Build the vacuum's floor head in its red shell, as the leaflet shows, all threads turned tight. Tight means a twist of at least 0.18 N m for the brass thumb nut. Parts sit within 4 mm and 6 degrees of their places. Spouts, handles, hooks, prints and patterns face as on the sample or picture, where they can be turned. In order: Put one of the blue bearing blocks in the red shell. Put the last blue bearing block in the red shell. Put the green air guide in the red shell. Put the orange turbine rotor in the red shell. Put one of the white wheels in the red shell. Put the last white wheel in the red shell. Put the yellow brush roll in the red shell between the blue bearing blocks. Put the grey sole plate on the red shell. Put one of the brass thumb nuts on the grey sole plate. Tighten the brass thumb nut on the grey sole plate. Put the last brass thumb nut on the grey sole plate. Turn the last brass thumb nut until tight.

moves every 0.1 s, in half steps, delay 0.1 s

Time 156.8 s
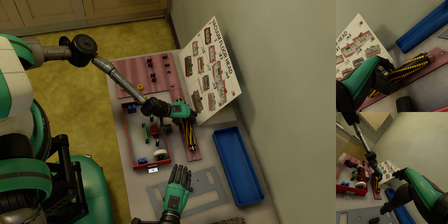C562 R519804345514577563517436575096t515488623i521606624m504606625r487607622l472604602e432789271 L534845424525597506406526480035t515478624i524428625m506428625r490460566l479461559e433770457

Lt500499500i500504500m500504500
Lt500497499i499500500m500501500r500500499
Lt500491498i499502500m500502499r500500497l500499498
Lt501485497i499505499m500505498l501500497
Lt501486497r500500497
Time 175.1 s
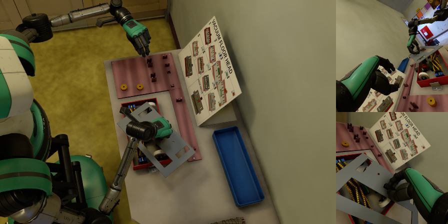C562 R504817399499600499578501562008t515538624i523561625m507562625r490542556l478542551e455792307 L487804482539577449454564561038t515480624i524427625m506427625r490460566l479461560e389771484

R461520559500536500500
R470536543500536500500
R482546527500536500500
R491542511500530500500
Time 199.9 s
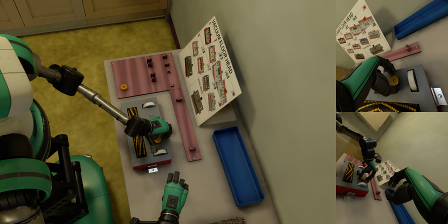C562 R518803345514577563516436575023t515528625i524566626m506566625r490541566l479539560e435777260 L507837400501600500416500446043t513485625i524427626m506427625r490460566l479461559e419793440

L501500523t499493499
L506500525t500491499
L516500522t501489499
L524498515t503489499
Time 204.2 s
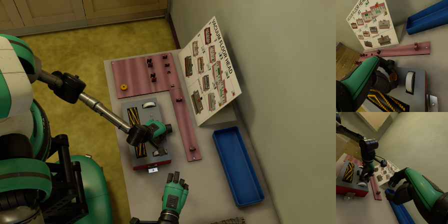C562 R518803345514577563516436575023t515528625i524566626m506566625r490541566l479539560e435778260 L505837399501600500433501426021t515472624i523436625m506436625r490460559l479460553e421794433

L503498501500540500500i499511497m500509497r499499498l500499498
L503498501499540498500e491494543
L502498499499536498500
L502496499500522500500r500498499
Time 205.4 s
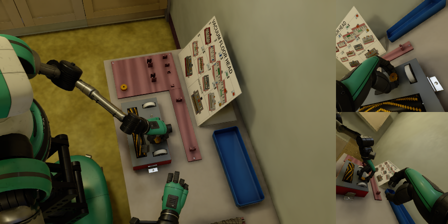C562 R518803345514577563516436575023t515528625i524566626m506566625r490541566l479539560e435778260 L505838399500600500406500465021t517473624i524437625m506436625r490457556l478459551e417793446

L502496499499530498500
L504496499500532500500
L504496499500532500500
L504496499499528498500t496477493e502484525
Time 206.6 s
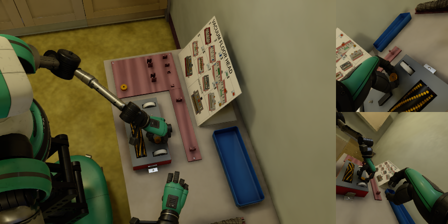C562 R518803345514577563516436575023t515528625i524566626m506566625r490541566l479539560e435778260 L505838399501600500400501506021t518472624i523437626m506437625r490457556l478459551e415789455

L504496501499532498500
L504496501499520498500
L503496501500508500500t492477492i499509497
hold
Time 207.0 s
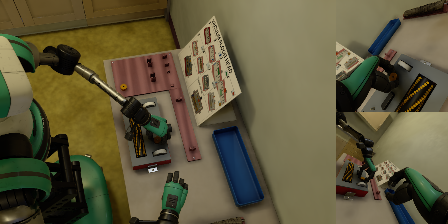C562 R518803345514577563516436575023t515528625i524566626m506566625r490541566l479539560e435778260 L505838399501600500403501523021t518473625i524437626m506437625r490457556l478459551e415786458

L504496499
L504496499499504498500
L502496499499514498500t491477492
L502496499500524500500
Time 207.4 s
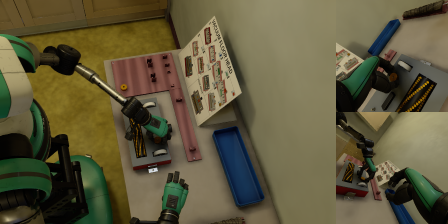C562 R518803345514577563516436575023t515528625i524566626m506566625r490541566l479539560e435778260 L505838399501600500403501525020t517472625i524437625m506437625r490457556l478459551e415786458

L504496499500528500500
L503496497499528498500
L501496497499518498500
hold
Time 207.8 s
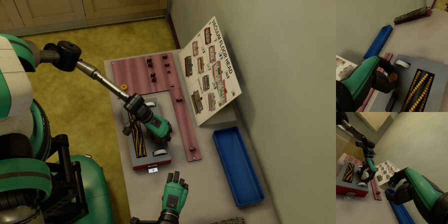C562 R518803345514577563516436575023t515528625i524566626m506566625r490541566l479539560e435778260 L505838399501600500409501542020t516472624i524437625m506437624r490457556l478459551e416783461

L503496497
hold
Lt494483495i499507498m501504499
Lt497494499i500502500m500501500
Lt500501500i500499500m500499500
Lt500501500i500499500
Lt499501500i500498500m500498500
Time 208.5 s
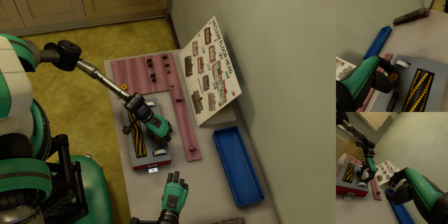C562 R518803345514577563516436575023t515528625i524566626m506566625r490541566l479539560e435778260 L505838399501600500409501542023t517474625i525436626m505437625r490457556l478459551e416783461

Lt499501500i500497500m500497500
Lt499503499i500493500m500494500r500501501l500501501
Lt498508499i500490500m500490500r500501502l501502503
Li499492500r500502506l500502505
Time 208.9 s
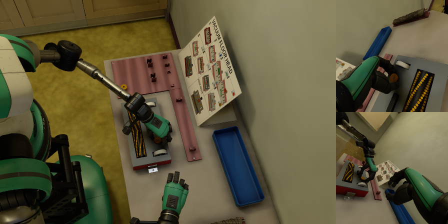C562 R518803345514577563516436575023t515528625i524566626m506566625r490541566l479539560e435778260 L505837399501600500410501543029t517477625i525433626m505433625r490457556l478459551e417783461

Lt499504500r500501504
Lt499500500m501498500r500501507l500500502
Lr500501505l500499503
hold
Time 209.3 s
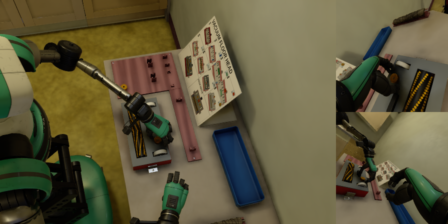C562 R518803345514577563516436575023t515528625i524566626m506566625r490541566l479539560e435778260 L505837399501600500410501543043t515483624i524425626m506425625r490459562l478461556e417783461

Lt500499500
Lr500500501l501500501
hold
hold
L498476501l500501501
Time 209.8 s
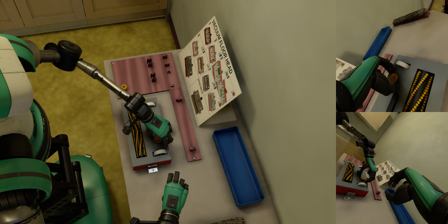C562 R518803345514577563516436575023t515528625i524566626m506566625r490541566l479539560e435778260 L505837399501600500410501543042t515482624i524425626m506425625r490460566l479460558e417783461

L497448503
L490428516499500492500
L479424532498498480500e464478550
L464440556497494472500e431478565
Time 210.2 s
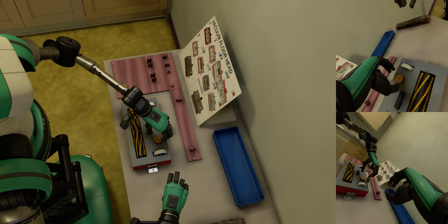C562 R518803345514577563516436575023t515528625i524566626m506566625r490541566l479539560e435778260 L504826401506600499410506542042t515482624i524425626m506425625r490460566l478461559e416781464

L453462576498492467500
L448484585500492466500
L446496587503492470500
L446502587505492475500
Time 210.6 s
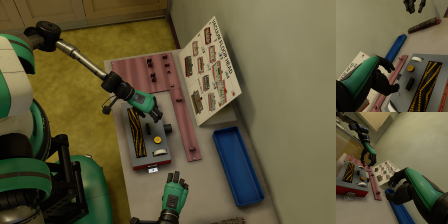C562 R518803345514577563516436575023t515528625i524566626m506566625r490541566l479539560e435777261 L495818416529596499411527538042t515482624i524425626m506425625r490460566l478461559e397776478

L448502586506492481500
L450504584508492487500
L450504584508490493500
L450502586508490499500
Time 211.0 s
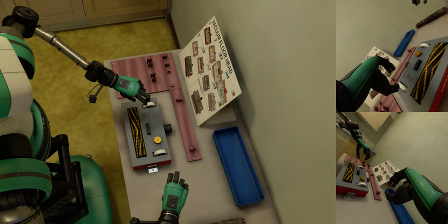C562 R518803345514577563516436575023t515528625i524566626m506566625r490541566l479539560e435778260 L484818435541591506414537534042t515482624i524425626m506425625r490460566l478461559e377766486

L452500585506490506500
L454502585504492513500
L456508584502492520500
L459522581498492526500
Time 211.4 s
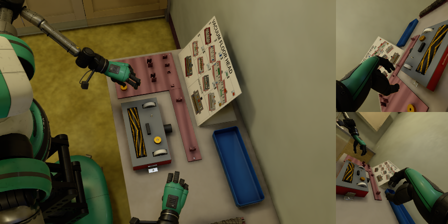C562 R518803345514577563516436575023t515528625i524566626m506566625r490541566l479539560e435777260 L473819453535593512409530530042t515482624i524425626m506425625r490460566l478461559e368748491

L463538573493492530500
L478548549488492529500
L493552523487494530500
L500546506486496528500
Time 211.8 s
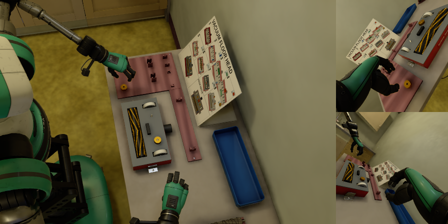C562 R518803345514577563516436575023t515528625i524566626m506566625r490541566l479539560e435777260 L466827467514599508403512523042t515482624i524425626m506425625r490460566l478461559e367739492

L501534497487496523500
L501518497492498513500
L499506498497500505500
hold
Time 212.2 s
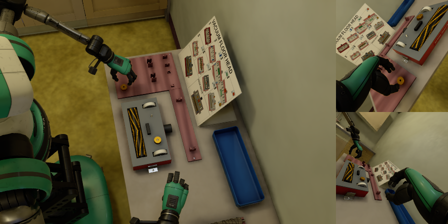C562 R518803345514577563516436575023t515528625i524566626m506566625r490541566l479539560e435777260 L466834467500600500402500520042t515482624i524425626m506425625r490460566l478461559e369749491

hold
L499522503t500498500i500501500m500501500
L497544505t500496500i500502500
L497550505t501491499i500505499m500503499r500500498l501500499
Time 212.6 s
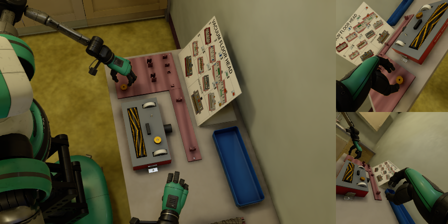C562 R518803345514577563516436575023t515528625i524566626m506566625r490541566l479539560e435777260 L465837467500600500402500520041t515481624i524425626m506425625r490460566l478461559e369750491

L499542503t500499500i500501500m500501500r499500500l500500501
L500534500t500502500i500499500r500500501
L500524500r500500501l500500501
L500516500
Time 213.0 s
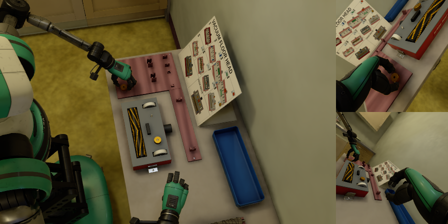C562 R518803345514577563516436575023t515528625i524566626m506566625r490541566l479539560e435777260 L465846467500600500402500520037t515479624i524427625m506426625r490460566l478461560e370757489

L500510500
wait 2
L500502500t500497500i500503500m500502500
Lt500495500i500505500m500504500
Li500505500
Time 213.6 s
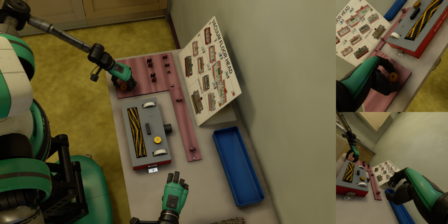C562 R518803345514577563516436575023t515528625i524566626m506566625r490541566l479539560e435777260 L465847467500600501402500520038t515480624i524427625m506427625r490460566l479461560e370759489

Lt500495500i500505500m500504500
Lt500495500i500505500m500504500
Lt500495500i500505500m500504501
Lt500495500i500506500m500504501
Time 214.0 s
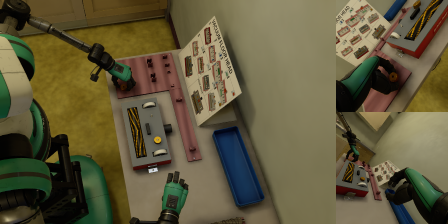C562 R518803345514577563516436575023t515528625i524566626m506566625r490541566l479539560e435777260 L465847467500600501402500520030t515477625i524433626m506431625r490460566l479461560e370759489

Lt500494500i500506500m500505500
Lt500498500i500501500m500506500
Lm500506499
Lt500494499i500504499m500501499
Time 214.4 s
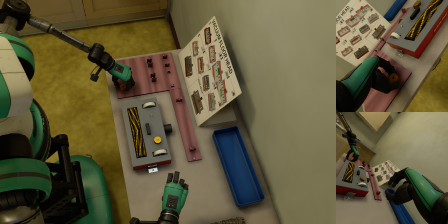C562 R518803345514577563516436575023t515528625i524566626m506566625r490541566l479539560e435777260 L465847467500600501402500520024t515476625i524437626m506436626r490460566l479461560e370759489

Lt500488497i499506498m500502498r500500498l500500499
Lt501484496i499508498m500504498r500500497l501500497
L500502500t501484496m499505498
Lm499506498r500500497l501499497
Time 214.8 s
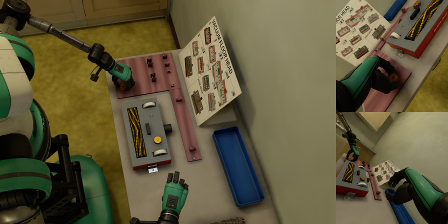C562 R518803345514577563516436575023t515528625i524566626m506566625r490541566l479539560e435777260 L465847467500600501402500520022t515475625i524438625m507437625r490460565l479461559e370759489

Lt501486497r500500497l501500497
hold
Lr500500497l500500498
hold
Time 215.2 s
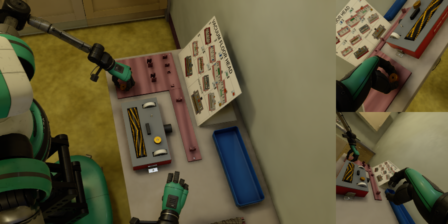C562 R518803345514577563516436575023t515528625i524566626m506566625r490541566l479539560e435777260 L465847467500600501402500520022t515474625i524438626m506437625r490460561l479461555e370759489

Lr500499497l500500498
hold
L500500500r500499498l500499498
L500494500
L500482500500498500500r500499498
L500460500500492500500
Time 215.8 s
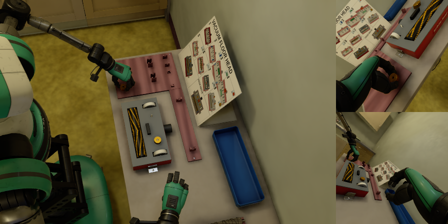C562 R518803345514577563516436575023t515528625i524566626m506566625r490541566l479539560e435777260 L465847467500600501402500520022t515474625i524438626m506437625r490459558l479460552e370758489

L500436500500486500500r499499499l500499499
L503414495500478500500
L510404486498474501500
L530420463498472501500
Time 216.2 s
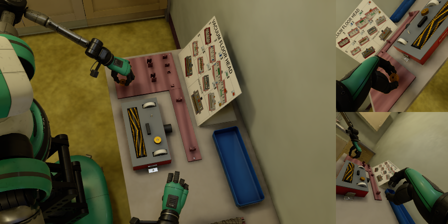C562 R518803345514577563516436575023t515528625i524566626m506566625r490541566l479539560e435777260 L466834467500600501401500510022t515474625i524438626m506437625r490458556l478459551e368750491

L553442443500472500500
L565468428500472500500
L571486422500472500500
L573496421500472500500e590610441
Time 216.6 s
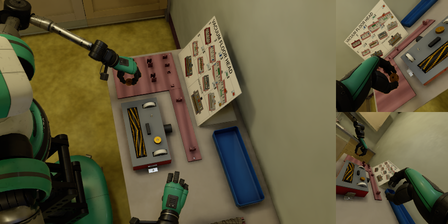C562 R518803345514577563516436575023t515528625i524566626m506566625r490541566l479539560e435777260 L476821456500600500401500489022t515474625i524438626m506437625r490458556l478459551e374762488

L572500419500472500500e598588434
L571508420500472500500
L566518424500472500500
L548534442500472500500
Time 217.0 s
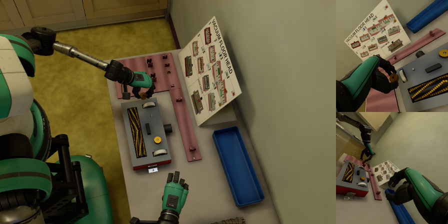C562 R518803345514577563516436575023t515528625i524566626m506566625r490541566l479539560e435778260 L492822439500600500405500468022t515474625i524438626m506437625r490458556l478459551e395783474

L529544465500472500500
L511542488500476500500
L501532497499482498500
L498516501i498508498r500499499
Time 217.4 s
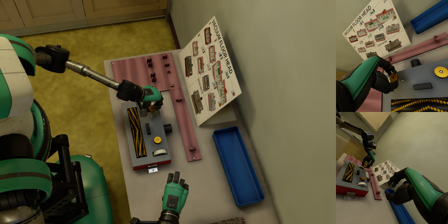C562 R518803345514577563516436575023t515528625i524566626m506566625r490541566l479539560e435778260 L499830431500600500414500450022t515474625i524438626m506437625r490458556l478459551e404790461

L498504501502498499500
hold
hold
L499504492497500499500
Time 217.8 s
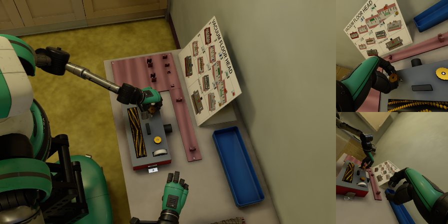C562 R518803345514577563516436575023t515528625i524566626m506566625r490541566l479539560e435778260 L499832431501600501416501446022t515474625i523438626m506437625r490457556l478459551e404791460

L499506485495500497500
L498508486495500497500
L499506490
L498504494
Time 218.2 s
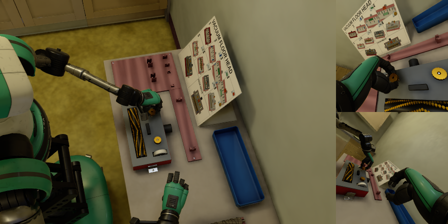C562 R518803345514577563516436575023t515528625i524566626m506566625r490541566l479539560e435778260 L499833428502600498416501446022t515474625i523438626m506437625r490457556l478458551e404792459

L499502498
hold
hold
hold
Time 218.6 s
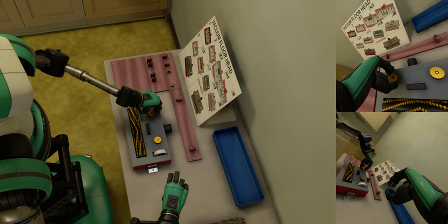C562 R518803345514577563516436575023t515528625i524566626m506566625r490541566l479539560e435778260 L499834428502600498416501446022t515474625i523438626m506437625r490457556l478458551e403792459

L500498500499500498500
L500500500
L500502500499500498500
L500506500
L498508501
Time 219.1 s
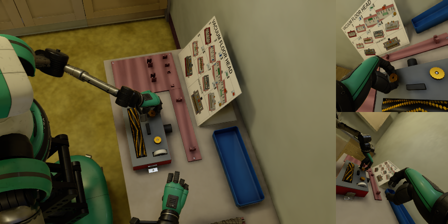C562 R518803345514577563516436575023t515528625i524566626m506566625r490541566l479539560e435778260 L499834428504600498416502446022t515474625i523438626m506437625r490457556l478458551e403792459

L500508500
L500504500
hold
hold
L500502500
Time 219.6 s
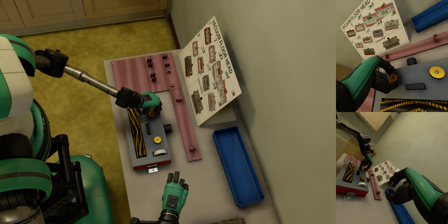C562 R518803345514577563516436575023t515528625i524566626m506566625r490541566l479539560e435778260 L499836428504600498416502446022t515474625i523438626m506437625r490457556l478458551e403793459

L500506500
hold
hold
Lt501490498i499506498m501503499
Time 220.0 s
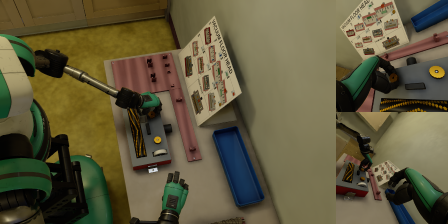C562 R518803345514577563516436575023t515528625i524566626m506566625r490541566l479539560e435778260 L499836427504600498416502446022t515475625i523438626m506437625r490457556l478458551e402793459

L500502500t500496499i500502499m500501499
Lt500501500i500499500m500499500
Lt500501500m499499500
Lt500502500i500498500m500498500
Lt500502500i500497500m500497500
Lt500505500i500492500m500494500r500501501l500501501
Lt500505499i500490499m500492500r500501502
Lt500502499r500500505l501502505
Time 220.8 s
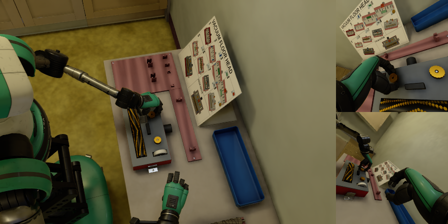C562 R518803345514577563516436575023t515528625i524566626m506566625r490541566l479539560e435778260 L499837427504600498416502446032t515479625i524432626m506432625r490458556l478459551e402793459

Lt500499500i500497500r500501504l501501504
Lm501499500r500501507
Ll500500505
Lr500501505
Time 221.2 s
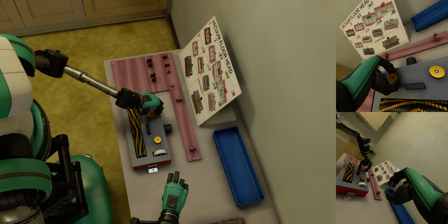C562 R518803345514577563516436575023t515528625i524566626m506566625r490541566l479539560e435778260 L499837427504600498416502446038t515480625i524427626m506427625r490459562l478460555e402793459

Lr500500502l501501503
Lr500500501l501500501
L501498502
L506500506
L513500513
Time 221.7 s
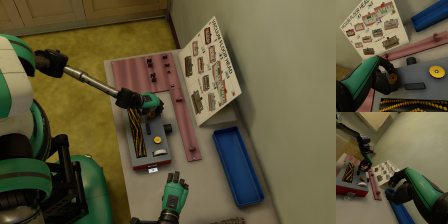C562 R518803345514577563516436575023t515528625i524566626m506566625r490541566l479539560e435778260 L499837428504600498416502446037t515480625i523427626m507427625r490460566l479461559e402793459

L508500518
L504500524t500497499
L507500527t500494499
L513500527t500492499
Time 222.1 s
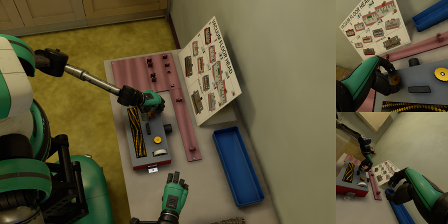C562 R518803345514577563516436575023t515528625i524566626m506566625r490541566l479539560e435778260 L500837431504600497415502447043t515486625i523427626m507427625r490460566l479461559e403792460

L521500520t501489499
L528498508t503488499
L528498495t505490499
L524498484t508492499
